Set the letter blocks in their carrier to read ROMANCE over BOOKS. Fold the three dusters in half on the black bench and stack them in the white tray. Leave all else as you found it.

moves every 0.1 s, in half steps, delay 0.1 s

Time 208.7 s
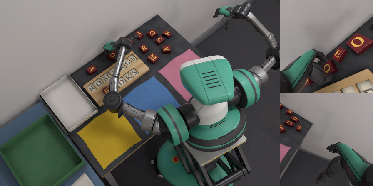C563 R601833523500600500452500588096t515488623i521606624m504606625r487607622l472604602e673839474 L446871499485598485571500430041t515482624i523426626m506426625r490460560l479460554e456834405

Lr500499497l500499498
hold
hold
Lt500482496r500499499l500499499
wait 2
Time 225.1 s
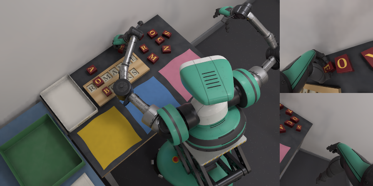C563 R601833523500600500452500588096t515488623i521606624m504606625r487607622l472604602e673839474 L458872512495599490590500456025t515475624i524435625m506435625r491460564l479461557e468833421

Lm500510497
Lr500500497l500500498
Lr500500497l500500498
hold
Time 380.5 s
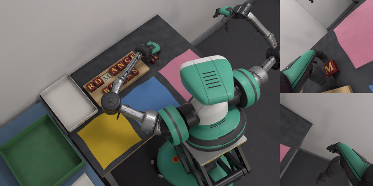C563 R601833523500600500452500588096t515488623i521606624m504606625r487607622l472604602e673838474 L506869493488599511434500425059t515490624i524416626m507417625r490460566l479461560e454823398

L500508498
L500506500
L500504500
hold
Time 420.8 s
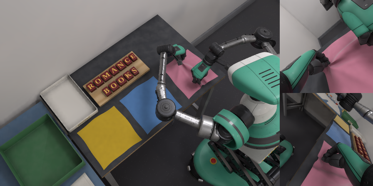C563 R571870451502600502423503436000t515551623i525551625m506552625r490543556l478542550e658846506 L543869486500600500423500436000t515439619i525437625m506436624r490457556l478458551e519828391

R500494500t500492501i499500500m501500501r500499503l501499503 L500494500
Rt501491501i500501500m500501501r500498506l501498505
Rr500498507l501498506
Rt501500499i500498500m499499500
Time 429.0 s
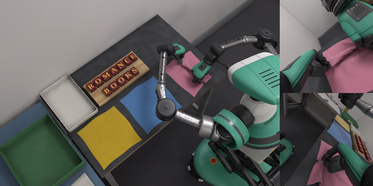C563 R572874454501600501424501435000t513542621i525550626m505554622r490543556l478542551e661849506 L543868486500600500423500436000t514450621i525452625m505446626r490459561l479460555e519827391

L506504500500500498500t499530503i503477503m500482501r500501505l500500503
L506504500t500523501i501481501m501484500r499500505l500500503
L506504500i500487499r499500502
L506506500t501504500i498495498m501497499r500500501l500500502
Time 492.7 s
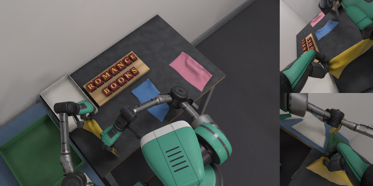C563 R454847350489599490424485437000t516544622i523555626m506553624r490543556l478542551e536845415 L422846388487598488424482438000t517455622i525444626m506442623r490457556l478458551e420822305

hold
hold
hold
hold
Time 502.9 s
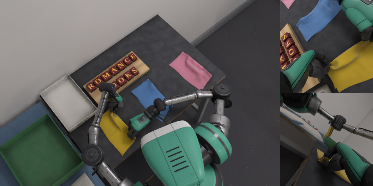C563 R478872371458583464436445447000t516543622i524556626m506553624r490543556l478542551e594851422 L448871409457583464435444448000t515455622i524444626m506441623r490457557l478459551e437824335

Rt499473502i500519500m500523501r500498508l501498507 Lt500529502i500481500m500483502r500502508l501502504
Ri500515500m500515500 Lt500520501i500485500
Rm500506500r500500504l500499504 Lt500508500r500499503l500500502
Rt499491501 Lt500502500
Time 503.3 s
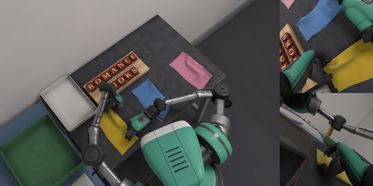C563 R478872370458583464436445447038t515523624i523576626m506577625r490540565l479539558e594851422 L448871409457583464435445448043t515482624i524424625m506424625r490460565l479461556e437824335

Rt499491501 Lr500500501
Rt499490501 Ll500500502
Rt499489501
Rt499488501
Rt499487501 L500498500
R504498504t499486501 L502492502i500498500
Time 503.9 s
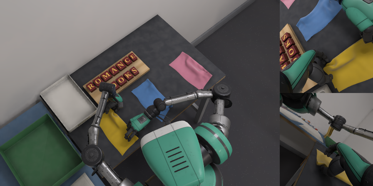C563 R478871370458583464436445447041t515521624i523577626m506577625r490540566l478539560e594851422 L448871409457583464435445448045t515483624i524424625m506423625r490460566l478461560e437824335

R511490507504500496500t499486501 L506484506504500496500i500499500
R515486511507500491500t499487500 L513478511507500491500
R517484513509498487500t500491500 L515476513509500489500
R515482511511498487500t501500500 L511480509511500487500
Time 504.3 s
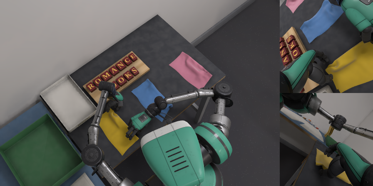C563 R481869372462586467434449445053t514509625i523577626m506577625r490540566l478539560e595849422 L450867411461586467433449446045t515483624i524423625m506423625r490460566l478461560e437823335

R511482507513500485500t501507500 L506484504511500485500
R504484502513500485500t500509500 L500486500511500485500
R500484498511500485500t500507500 L498488498511500487500
R500486496511500485500 L498490498513500487500
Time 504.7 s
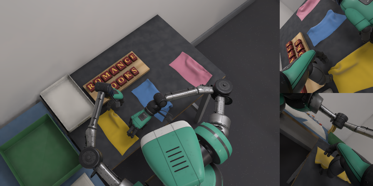C563 R483866374471593475429462440048t515514625i523577626m506577625r490540566l478539560e593844424 L451864412470592475428461442045t515483624i524423625m506423625r490460566l478461560e435824332

R500486498513500485500 L500490498513500485500
R498488498511500487500 L498490496511500485500
R498488498509500489500 L498490496507500489500
R500492498507500491500 L498492498505500492500
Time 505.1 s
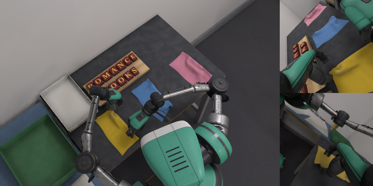C563 R483864374481597484426475438046t515516625i523577626m506577625r490540566l478539560e587840426 L451862411480596483425473440045t515483624i524423625m506423625r490460566l478461560e431826328

R500494498506498494500 L500496500506500494500
R500496498504498496500 L500498500504500496500
R500496498502500498500
hold
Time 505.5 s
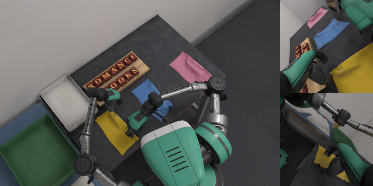C563 R483863374486598487425481437046t515516625i523577626m506577625r490540566l478539560e584838426 L451862412484598486424479439045t515483624i524423625m506423625r490460566l478461560e429828326

hold
R498502498502500498500t500501500i500498500m500498500 L500502496502500498500t500498500i500501500m500501500e493498488
R494506494504500496500t500503500m500499500e482490501 L497506490506500494500t500497500l501500500
R491510493507500491500t501509498i500495499m500496499r500500499l500501499 L493510486507500491500t501491499i500504500m500504499r500500498l501500498
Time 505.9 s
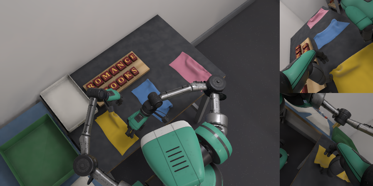C563 R483863374487598488425482437044t515517625i523576626m506576625r490540566l478539560e583837427 L451862411485598487424480438044t515483624i524423625m506424625r490460566l478461560e429827325

R489512491509500491500t500502500i500498500m500499500r500500501l501500500 L493514484507500489500t500499500i500501500m500501500r499500500l501500500
R487518487509500489500i501500500m500499500 L493518482507500489500t500493499i500504499m500504499r500500499l500500499
R487520489507500489500r500500501l500500501 L493522482509498489500t499503501i500501500m500500501r500500501l500500501
R489524491507500491500i500501500 L495526484507498491500
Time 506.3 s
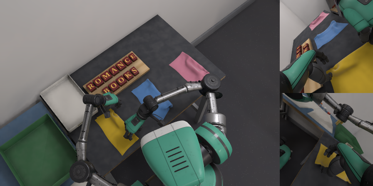C563 R480867372494600495424492436039t515520624i524574625m506574625r490540566l479539560e576835427 L450865408492599493423489437035t515477624i524426625m506427625r490460565l479461559e425831319

R496528494506500494500 L497528490506500494500i500499501
R498522496 L500522494504500494500t500502500
R500516498502500498500 L502516496
R500510498 L500510498
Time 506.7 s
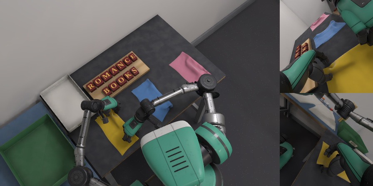C563 R479872372498600498423497436040t515519625i524574625m506574625r490540566l478539560e572836427 L450871406497600497423496437040t515481625i524426626m506426626r490460566l479461560e422836314

L498506498502500500500
R500502500
hold
hold
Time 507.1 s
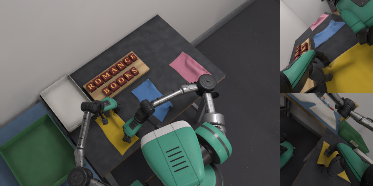C563 R479873371499600498424498436040t515519625i524574625m506574625r490540566l478539560e572836427 L449872406498600498423497437040t515481625i524426626m506426626r490460566l479461560e422837313

L502500500
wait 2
R500500498
R500502498 L500502500
R500504500 L500504500
R500504500 L500504500
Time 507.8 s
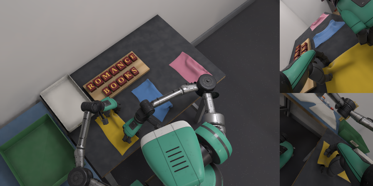C563 R479873371499600498424498436040t515519625i524574625m506574625r490540566l478539560e572836427 L449873406498600497423497437040t515481625i524426626m506426626r490460566l479461560e422838313

R500504500 L500504500
R500504498 L500504498
R502504500 L500504498
R502502500
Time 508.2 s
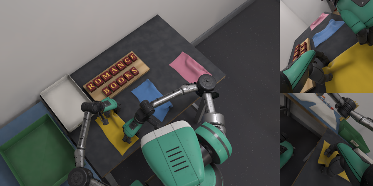C563 R479874371499600498424498436040t515519625i524574625m506574625r490540566l478539560e572837427 L449874406498600497423496437040t515481625i524426626m506426626r490460566l479461560e422838313

hold
hold
R500500498502500498500 L500500500500500498500
R500502498 L500502500502500496500
R500504498502500496500 L500506500
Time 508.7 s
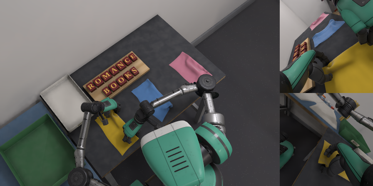C563 R479875371500600499424499436040t515520625i524574625m506574625r490540566l478539560e571837427 L449874406499600498423497437040t515481625i524426626m506426626r490460566l479461560e422838313

R500504500502500496500 L500506500502500498500
R500504500502500498500 L500508500m500499500
hold
hold
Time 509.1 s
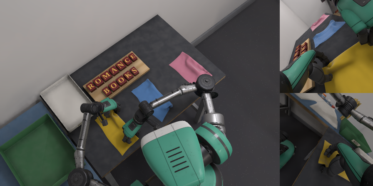C563 R479875371501600500423501436040t515519625i523574625m506574625r490540566l478539560e570836427 L449874406500600499423499437041t515482624i524426626m506426626r490460566l479461560e422839312

L500506500t501499500
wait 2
Rt500506499i500496500m500496500 Lt500495500i500506500m500505500
Rt500506499
Rt500505500i500496500m500496500 Li500506500m500505500
Rt500503500i500495500m500496500 L500506500502500498500t500494500i500506500m500505500
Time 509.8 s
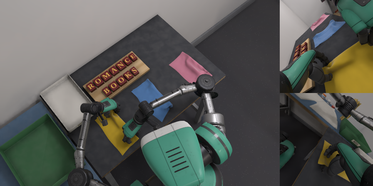C563 R479875371501600500423501436033t515524624i523573625m506571625r490540566l478539560e570836427 L449874406500600499423499437035t515480625i524431626m506430625r490460566l479461560e422839312

Rt500502500m500496500 Li500506500m500505500
Rt500503500i500495500m500496500 L502506500t500497500i500506500m500505500
Rt500503500i500494499m500495500 Lt500499500i500507500m500506500
R502504502t500503500i500499499 Li500507500m500505500
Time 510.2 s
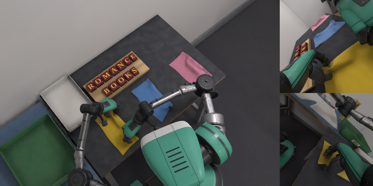C563 R479875371501600500423501436027t515527624i523571626m506567625r490540566l478539560e570836427 L449874406500600500423500437028t514480625i524438626m506435626r490460566l479461560e422839312

Rt500503500m500495500 L500504500i500507500m500506500
R502502502t500503500m500495500 L500504500i500507499m500506499
Rt500503500i500502500 Li500507499m500506499
R500504502t500503500m500495500 Li500506499m500505500
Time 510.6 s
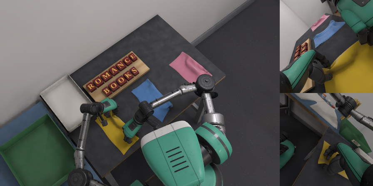C563 R479875371501600500424501436021t515530624i523570625m506562625r490540566l478539560e570836427 L449874406500600500423500437021t514480625i524446626m506443625r490460566l479461560e422839312

Rt500503500m500495500 L500506500i500505499m500504500
Rt500503500m500495500 Li500504499m500504500
Rt500503500m500501500 Lm500505500
R502504502t500503501i500502501m500501500 Lm500505500
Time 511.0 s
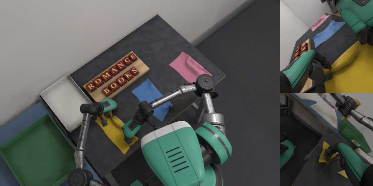C563 R479875371501600501424501436016t515534624i523571625m507559626r490540566l478539560e570836427 L449874406500600500423500437015t514480625i524452625m506447625r490460566l479461560e422840312

Rt499503501 Lm500506500
R500502502t499504500 Lt501486498i499501500m499503498l500500499
Rt500506499 L500504500t502477496i498505499m499506496r500500497l500500497
Rt500506499 Lt502471492i497508496m499508494
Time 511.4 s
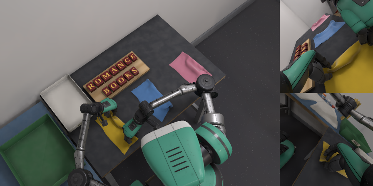C563 R479875371501600500424501436013t515538625i523572625m507561626r490540566l478539560e570836427 L449874406500600500423500437008t515476625i524453624m506452625r490460566l479461559e422840312

L500504500t502480494m499508496r500500497l501499497
Rt500504500 L500504500t502482494i497508497r500500497l501499498
Rt500504500 L500504500l501499498
Lr500500497l500500498
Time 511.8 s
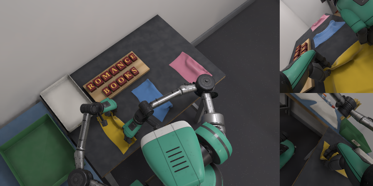C563 R479875371501600500424501436008t515543624i523572625m507561626r490540566l478539560e570836427 L449874406500600500423500437000t515467623i524454624m504454624r490460562l479460555e422840312

Rt500503500 Lt502482494m501508496r500500497l500500498
Ri500499500m500499500 Ll500500498
R500504500t501507497i500496499m499495498r500500499l501500499 Lr500499498l500499498
Rt502514493i500492498m499491496r500500497l501500497 Lt502481494r500499498l500499498
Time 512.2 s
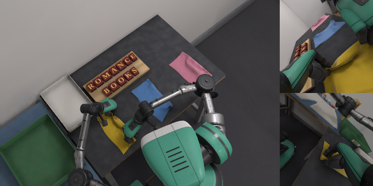C563 R479875371501600500424501436007t515544625i523572625m507561626r490540566l478539560e570836427 L450874406500600500423500437000t515467623i524455624m506454624r490460559l479460553e422840312

Rt502521491i499488497m499487495
Rr500500497l501500497 Lr500499499
Ri499494499r500500497l500500497
Lm499509495r499499499
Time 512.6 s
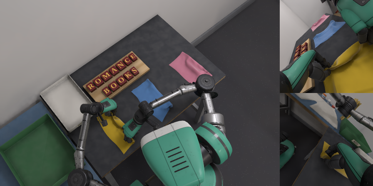C563 R479875371501600501424501436000t516549623i523564624m506560625r491540563l479539557e570836427 L449874406500600500423500437000t515467624i524454624m506454625r490459557l478459551e422840312

R500500502r500500497l500500498 L500500500r499499499
R500490500r500500497l500501498 L500492498
R498478498l500501498 L498478496500500502500r500498499
R498462496r499501497l500501498 L496462494502502502500
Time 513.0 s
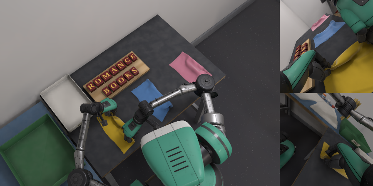C563 R479873371502600501423502436000t516549623i523564624m506559626r491540559l479540554e570836427 L449873406500600499423500437000t515467624i524454624m505454624r490458556l478459551e422840312

R496452494t501516493l500501498 L495452492504502504500
R494448494 L495450492
R491450493r500501499l500501499 L493450490502500504500
R491450491498500502500 L489450491502500506500
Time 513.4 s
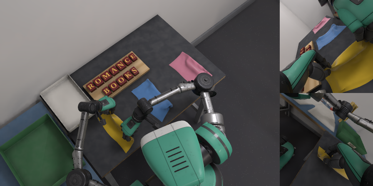C563 R478863370502600501423502436000t516549623i523564624m506559626r490541557l478541552e567832427 L448863404498600502422500437000t514466624i524454624m505454624r490457556l478459551e421836311

R489450489r500502499e486476497 L489450489502500506500e498470494
R489450489498500502500e486474497 L489450489500500506500
R487450489496500504500e484478495 L489450487501500508500
R487450489496500504500 L489452489503500508500
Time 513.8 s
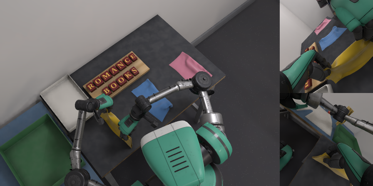C563 R475853368500600500423500436000t516549623i523564624m506559626r490543556l478542551e563827426 L445852402493600503422497437000t514466624i524454624m505454624r490457556l478459551e421830310

R487452489496500502500 L487452489503500508500
R489458491498500502500 L489458489500500506500
R491466491498500502500 L491464491500500504500
R494474494498500502500 L494474494500502504500
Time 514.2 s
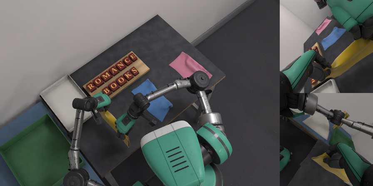C563 R472843366498600498423497436000t516549623i523564624m506559626r490543556l478542551e560824425 L443843400488599505422494437000t514466624i524454624m505454624r490457556l478459551e421826309

R496482496498500502500 L496482496
R498488498 L498490498500500502500
R498494498 L500494498
R500498498 L500496498
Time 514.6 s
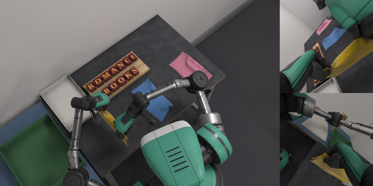C563 R471839365497600497423495436000t516549623i523564624m506559626r490543556l478542551e558822425 L442839399486599505422492438000t514466624i524454624m505454624r490457556l478459551e421824309

hold
hold
hold
hold
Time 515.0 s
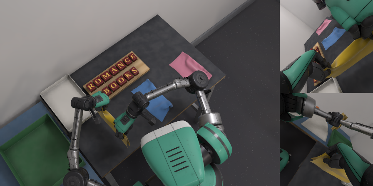C563 R471839365497600497423495436000t516549623i523564624m506559626r490543556l478542551e558822425 L442839399486599505422492438000t514466624i524454624m505454624r490457556l478459551e421823309

hold
hold
hold
hold
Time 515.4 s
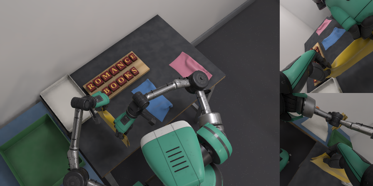C563 R471839365497600497423495436000t516549623i523564624m506559626r490543556l478542551e558822425 L442839399486599505422492438000t514466624i524454624m505454624r490457556l478459551e421823309

L500500500502500500500
hold
hold
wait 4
B504499500
